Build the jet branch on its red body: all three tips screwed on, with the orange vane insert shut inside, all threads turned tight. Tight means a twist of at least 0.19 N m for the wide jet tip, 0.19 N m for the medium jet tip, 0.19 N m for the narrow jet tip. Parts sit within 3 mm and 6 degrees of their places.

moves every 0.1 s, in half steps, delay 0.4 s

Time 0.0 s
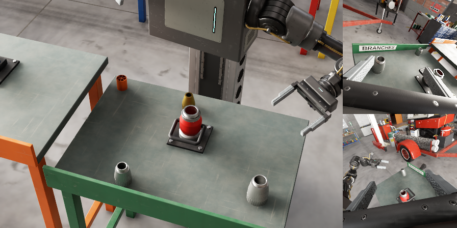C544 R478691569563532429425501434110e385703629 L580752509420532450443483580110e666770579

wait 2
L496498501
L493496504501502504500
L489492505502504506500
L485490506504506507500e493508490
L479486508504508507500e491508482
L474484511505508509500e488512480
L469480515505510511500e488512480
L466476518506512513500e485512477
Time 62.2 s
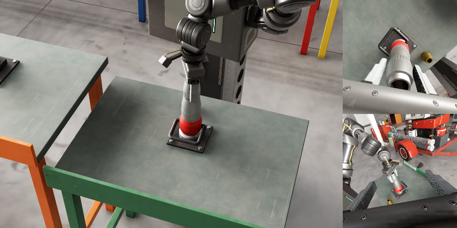C544 R453689579563532429425501434110e376714652 L515758542500600500463500593059e576668538

L500500500500370500500e501506496
L500500500500370500500
L500500500500370500500
L500500500500370500500e500508492
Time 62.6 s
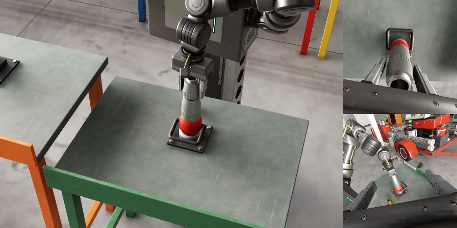C544 R453689579563532429425501434110e376714652 L515758542500600500404500529059e576669537

L500500500501370502500
L500500500500368500500e500506494
L501500502502368499500
L500500500502368499500e498506494
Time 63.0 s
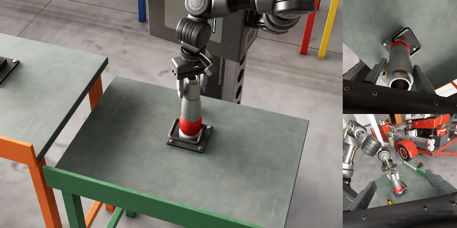C544 R453689579563532429425501434110e376714652 L515758542500600500417500444059e576671535

L500500500500376500500
L500500500500390500500
L501500502500422500460
L502500499500460500460
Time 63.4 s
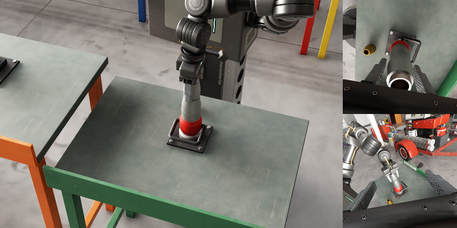C544 R453689579563532429425501434110e376714652 L515758542500600500493500400059e576673533

L500500500500488500460
L500500500500498500460
L498500501500500500490
L498500501500500500490
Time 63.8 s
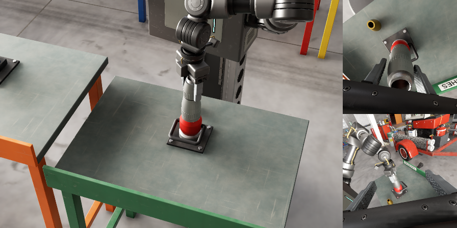C544 R453689579563532429425501434110e376714653 L515758542500600500556500417059e576674532

L498500501500528500490e502494506
L500500500500576500500
L500500500500614500500
L500500500500628500500e502490506
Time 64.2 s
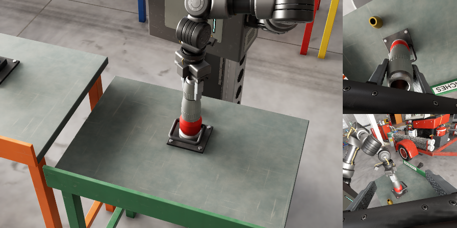C544 R453689579563532429425501434110e376714652 L515758542500600500558500418050e576674532

L500500500500630500500
L500500500500632500500e501488510
L500500500500632500500
L498500501500632500500
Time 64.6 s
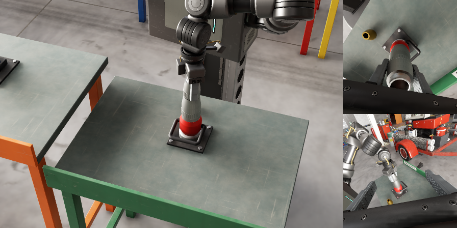C544 R453689579563532429425501434110e376714652 L515758542500600500497500400050e576673533

L500500500500632500500e500490508
L498500501500632500500
L498500501500630500500
L498500501500630500500e500490508
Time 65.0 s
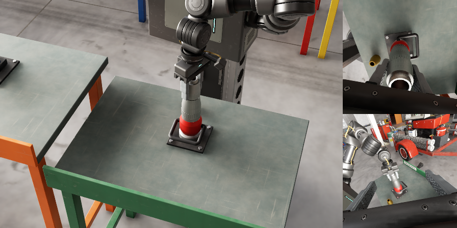C544 R453689579563532429425501434110e376714652 L515758542500600500420500440050e576671535

L498500501500630500500
L498500501500632500500
L498500501500632500500e499488511
L498500501500630500500
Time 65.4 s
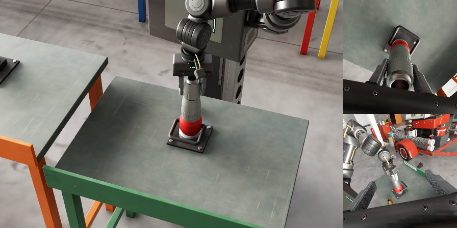C544 R453689579563532429425501434110e376714652 L516758542500600500403500525050e576670536

L498500501500632500500
L498500501500632500500e498490509
L498500501500632500500
L498500501500632500500
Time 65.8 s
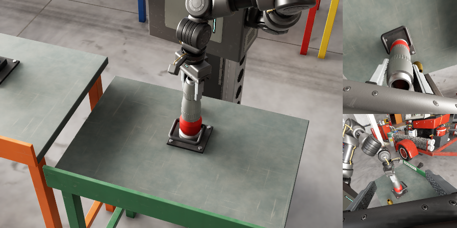C544 R453689579563532429425501434110e376714652 L516759542500600500459500591050e576668538

L498500501500632500500e499490511
L498500501500630500500
L498500501500630500500
L498500501500630500500e499490511
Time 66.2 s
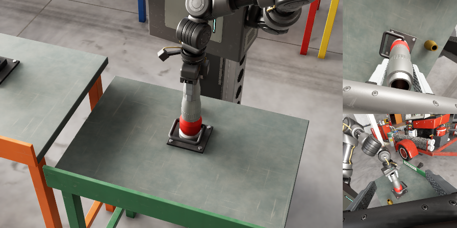C544 R453689579563532429425501434110e376714653 L516759542500600500546500589050e575666540

L498500501500624500500
L498500501500612500500
L498500501500582500500
L498500501500540500500
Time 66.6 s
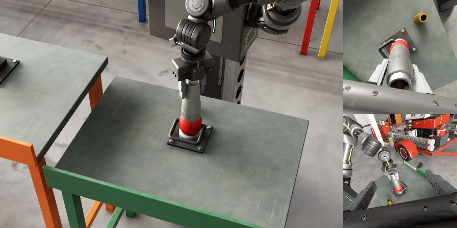C544 R453689579563532429425501434110e376714652 L516759542500600500598500520050e575664542

L498500501501512502500
hold
hold
L498500501500500500510
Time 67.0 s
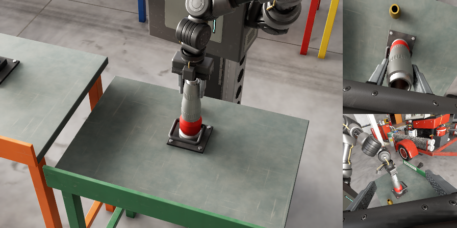C544 R453689579563532429425501434110e376714652 L516759542500600500593500463050e575663543

hold
hold
hold
L502500499500492500500
L502500501500456500500e502498501
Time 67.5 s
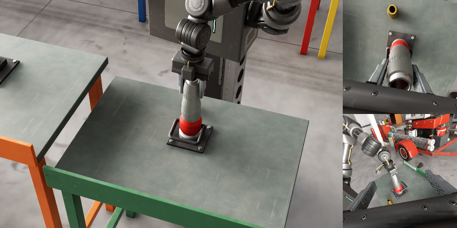C544 R453689579563532429425501434110e376714652 L515759542500600500593500462055e575663543

L502500501501416502500
L500500500500392500500
L500500500500388500500e502506491
L500500500500388500500
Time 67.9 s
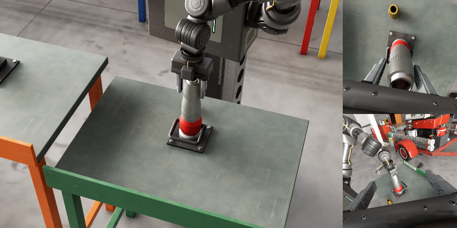C544 R453689579563532429425501434110e376714652 L515759542500600500596500472060e575663543

L500500500500386500500
L500500500500386500500e502508491
L500500500500386500500
L500500500500386500500
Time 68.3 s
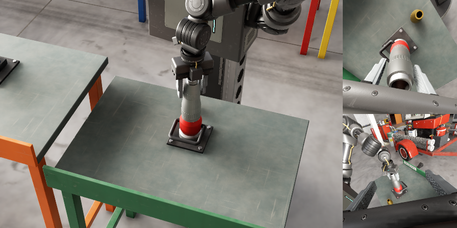C544 R453689579563532429425501434110e376714652 L515759542500600500589500545060e575664541

L500500500500386500500e502506493
L500500500500386500500
L502500499500392500500
L501500502500430500500
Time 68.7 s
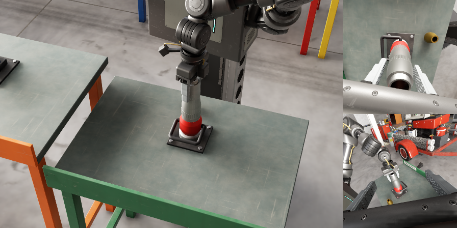C544 R453689579563532429425501434110e376714653 L515759542500600500532500595060e575666539

L500498500500470500500
hold
L500500500500500500460
L501500502500500500460
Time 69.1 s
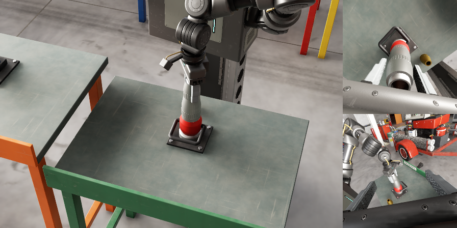C544 R453689579563532429425501434110e376714653 L515759542500600500465500594060e576668538

L500500500500500500460
L502500499500500500460
L501500502500502500490
L501500502500502500490
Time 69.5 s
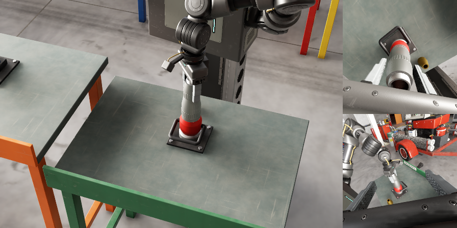C544 R453689579563532429425501434110e376714652 L515759542500600500463500593054e575668538

L501500502500508500490
L501500502500542500500e500494506
L501500502500582500500
L501500502500608500500
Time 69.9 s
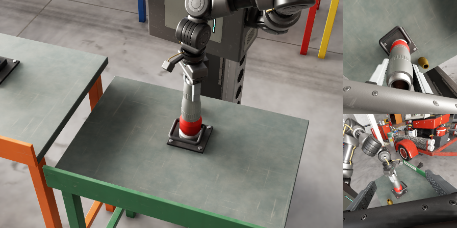C544 R453689579563532429425501434110e376714652 L515759542500600500463500593050e575668538

L500500500500614500500e500490508
L500500500500616500500
L500500500500614500500
L500500500500614500500e499490511
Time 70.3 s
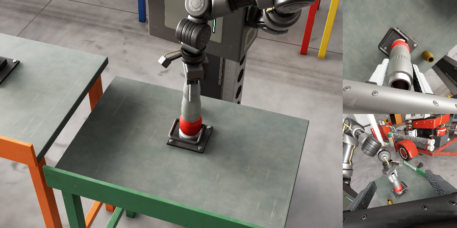C544 R453689579563532429425501434110e376714652 L515759542500600500508500600050e575667539

L500500500500614500500
L500500500500614500500
L500500500500614500500
L500500500500614500500e497490511
